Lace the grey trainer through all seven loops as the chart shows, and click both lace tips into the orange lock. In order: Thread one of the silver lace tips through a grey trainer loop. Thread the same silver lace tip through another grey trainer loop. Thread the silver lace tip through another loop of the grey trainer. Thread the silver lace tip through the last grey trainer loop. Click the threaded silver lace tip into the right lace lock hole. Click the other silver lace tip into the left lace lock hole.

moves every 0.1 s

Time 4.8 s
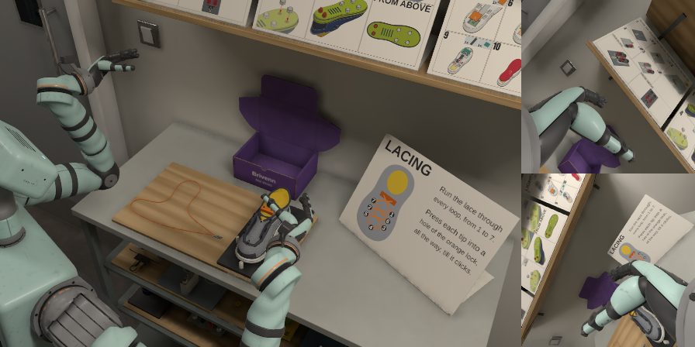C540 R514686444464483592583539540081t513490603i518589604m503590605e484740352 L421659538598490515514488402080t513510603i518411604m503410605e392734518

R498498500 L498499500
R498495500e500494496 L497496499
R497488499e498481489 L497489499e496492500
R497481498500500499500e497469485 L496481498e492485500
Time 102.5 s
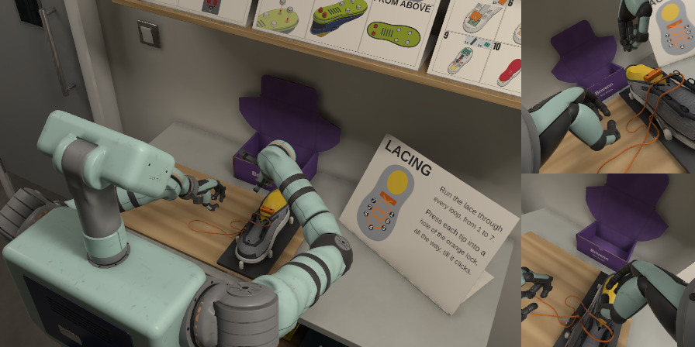C540 R499742513455589499547524585003t514528590i515551592m506537562e536708425 L471759514536593496453514413003t515472591i515449592m505464562e374735475

R500499499 L494546506493500506500
L494541505494501506500
L495532503496501504500
L497522501498500502500
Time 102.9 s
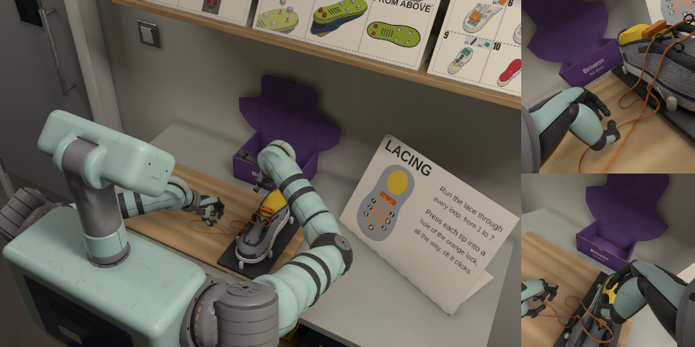C540 R499742513455589499547524585003t514528590i515551592m506537562e536708425 L468780516527595485451501413003t515472591i515449592m505464562e376736474

L499513500
L500508499
L500506498
L500504499
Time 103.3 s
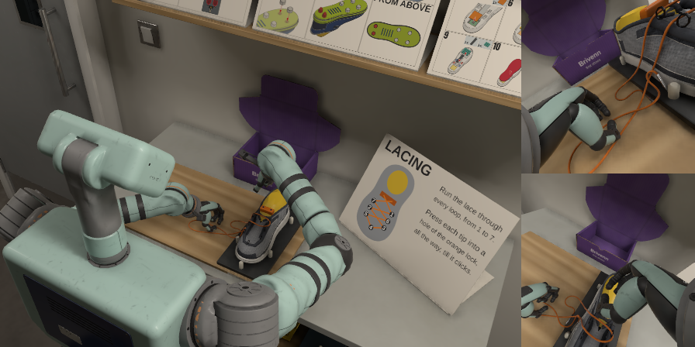C540 R499742513455589499547524585003t514528590i515551592m506537562e536708424 L468785516527595485451500413003t515472591i515449592m505464562e377737473

L500502499
L500502499
hold
hold
Lt500495501i501504501
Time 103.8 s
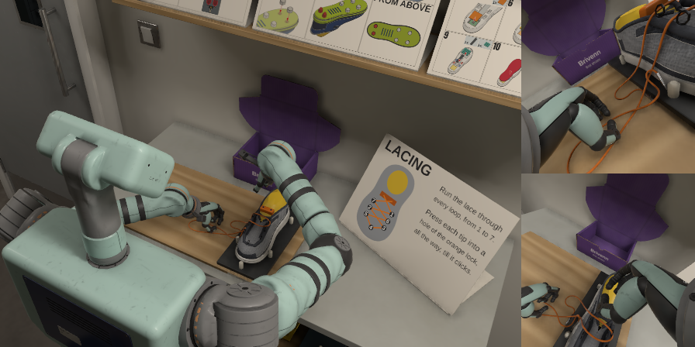C540 R499742513455589499547524585003t514528590i515551592m506537562e536708425 L468785516527595485451500413003t515472590i515449591m505464562e377737473

hold
Li501505500
Li500505500
Lt499497500i500505500
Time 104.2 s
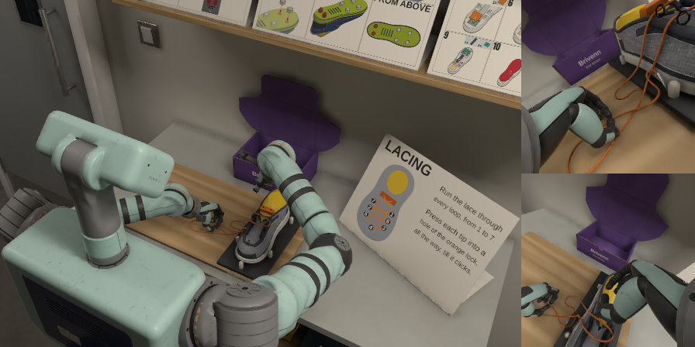C540 R499742513455589499547524585003t514528591i515551592m506537562e536708425 L468785516527595485451500413000t515468590i516454592m505464563e377737473

Li500505499
Lt499497500i500505499
Lt500497500i501504499
Lt500496500i501504498
hold
Lt499499499i500503498
Lt500493496i501508495m500500498
Lt501487493i503513491m500500497
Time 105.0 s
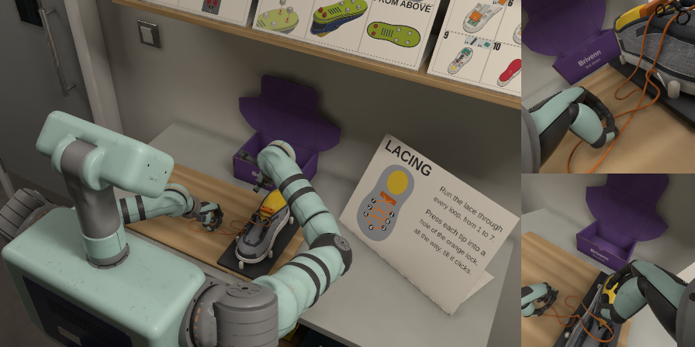C540 R499742513455589499547524585003t514528590i515551592m506537562e536708425 L468785516527595485451500413000t515468590i516458591m505464562e377737473

Lt501485491i503514489
L500498499t501485491m500500497
L498491501m500500497
L496483504
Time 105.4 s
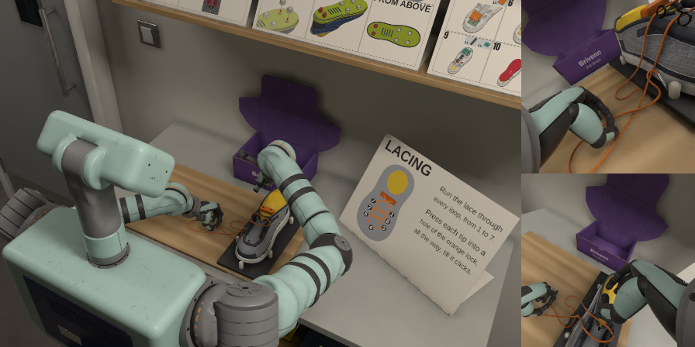C540 R499742513455589499547524585003t514528590i515551592m506537562e536708425 L468784517527595485451500413000t515467590i516458591m505464558e376737473

L493477506t501489494i502511493m500500497
L491477507t500493497i501507496
L489481509m500500497
L488485511i501507495
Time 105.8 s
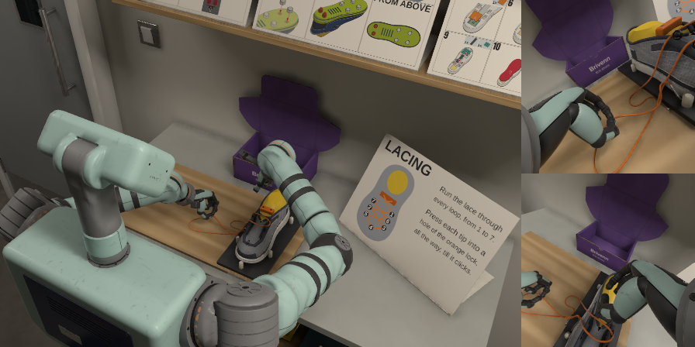C540 R499742513455589499547524585003t514528590i515551592m506537562e536708424 L464775521527595485451500413000t516467591i517458592m505464555e372733476

L487487513m500499498
L485489513
L485492513m500499499
L485495514
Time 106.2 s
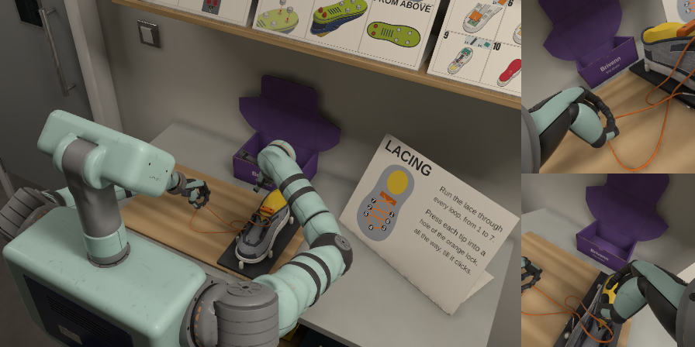C540 R499742513455589499547524585003t514528590i515551592m506537562e536708424 L457771527527595485451500413000t516467591i517458592m505463553e368728479

L485498514
L485502514
L484505515
L485508514
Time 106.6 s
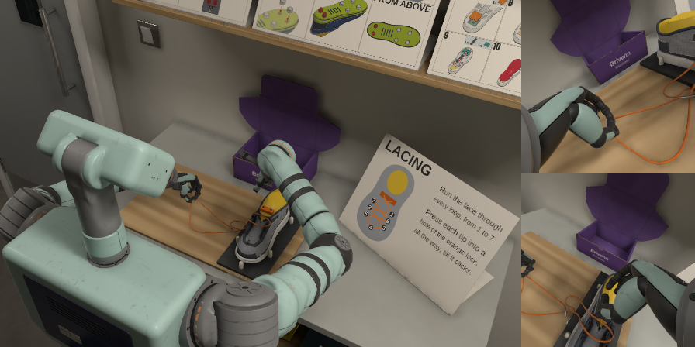C540 R499742513455589499547524585003t514528590i515551592m506537562e536708424 L450772534527595485451500413000t516467591i517458592m505462553e365726480

L486509513
L485510512
L484512511
L485513510
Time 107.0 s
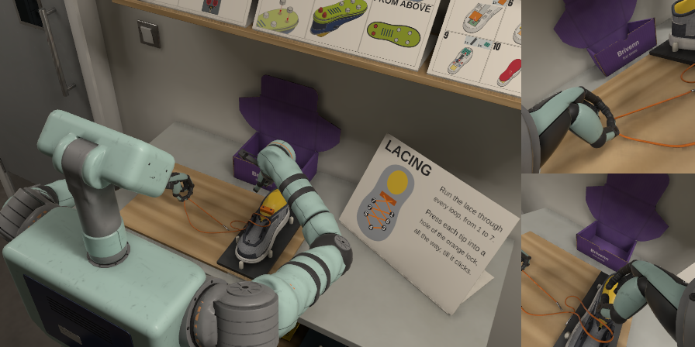C540 R499742513455589499547524585003t514528590i515551592m506537562e536708424 L443778540527595485451500413000t516467591i517458592m505462553e364725479

L486514509t500491495i501509494
L488513507t501489494i502510492
L491509505t501488493i502512491
L494505502t501489493i502510492
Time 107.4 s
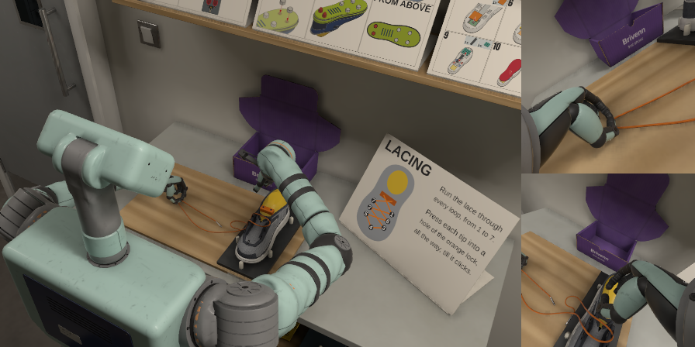C540 R499742513455589499547524585003t514528590i515551592m506537562e536708424 L438784544527595485451500413000t515467591i516458592m505462553e364726479

Lt500495496i501503496m500502503
Lt499502499i499494499m500500505
Lt499505500i499492500m500501506
Lt499506501i498491501m500500505
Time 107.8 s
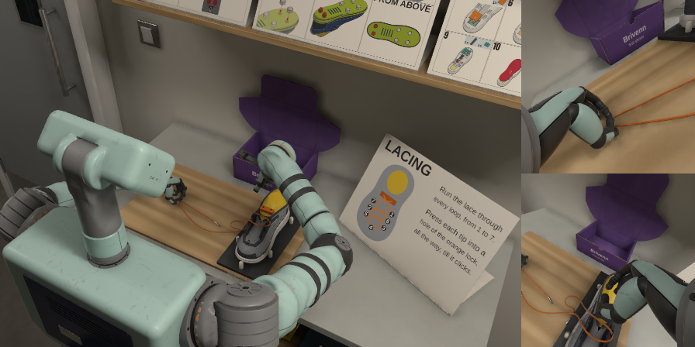C540 R499742513455589499547524585003t514528590i515551592m506537562e536708424 L437785544527595485451500413000t515468589i516453591m505463557e364726479

Lt499506502i499495501m500500504
Lt499506501m500500502
Lt499505502m500500502
L501496498t499505502i500501500
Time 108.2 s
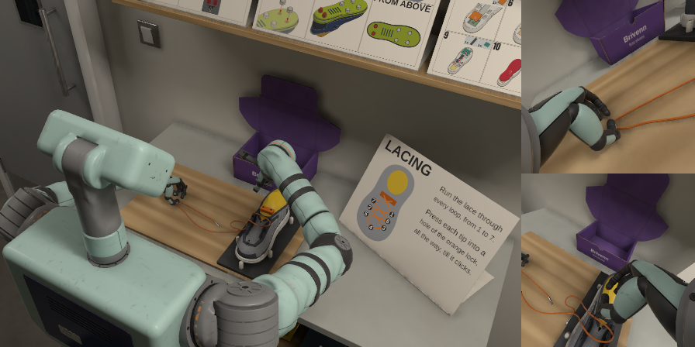C540 R499742513455589499547524585003t514528590i515551592m506537562e536708424 L437785544527595485451500413003t515472590i515448592m505464561e364726479

L501491498
L503486496t499502501
L506483493t500498500
L512484489
